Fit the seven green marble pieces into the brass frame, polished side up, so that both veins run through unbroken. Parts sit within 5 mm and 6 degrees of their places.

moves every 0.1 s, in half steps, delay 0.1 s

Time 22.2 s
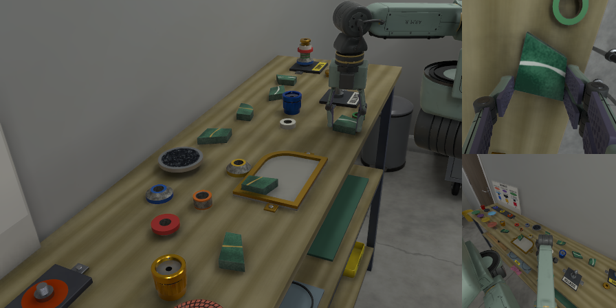C529 R568626506500600500595500470056e658577513

hold
R500494500
R500486500
R498466499
R495452497500498500500
R487446486500490500500
R475454476500478500500
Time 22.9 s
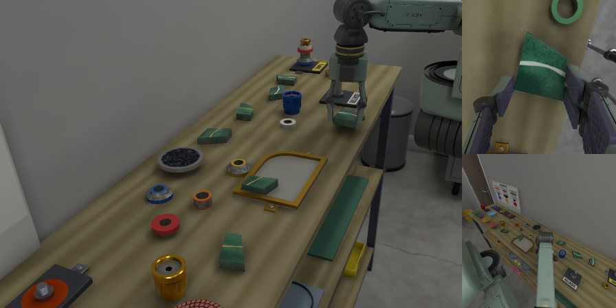C529 R568620506500600500596500471056e657574512

R454470454500462500500
R436486434500446500500
R427496416500434500500e393488553
R423498403499428502500e375490550
R425500395499422502500e361490543
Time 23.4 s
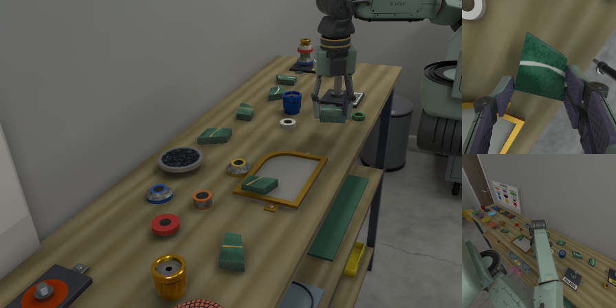C529 R556613493500600500600500507056e640569520

R428502390500422500500
R435500387500422500500
R440500383499422502500
R448500382497424501500
R454500383497426501500e351498477
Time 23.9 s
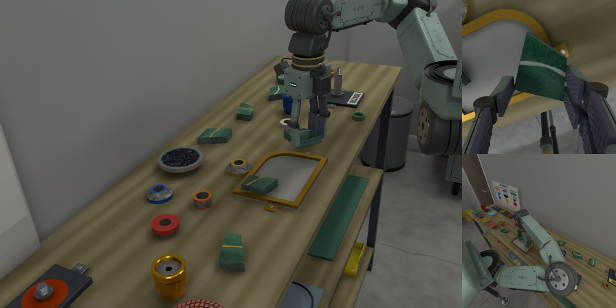C529 R538613464501600501572499570056e602564526

R461504391499432502500e351524477
R472508410499444502500e373534473
R483516437497460501500e414526477
R490520459497474501500e449514482
R495516482499488502500e478508492
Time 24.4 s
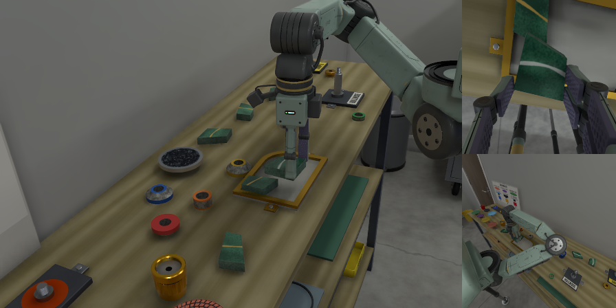C529 R529615440501600500525500597056e568567519

R499510494
hold
hold
hold
R499500502
R500504500
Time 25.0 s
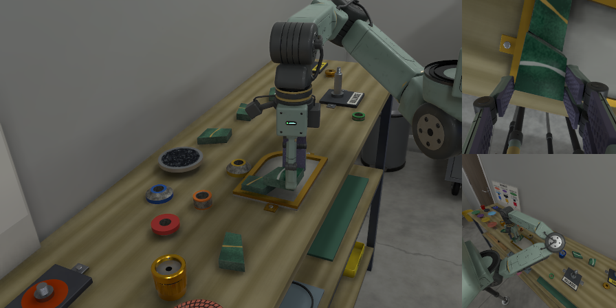C529 R529618437500600500520500598056e566568519

R500510500
R500518500
R500524500
R502526501
R500520500
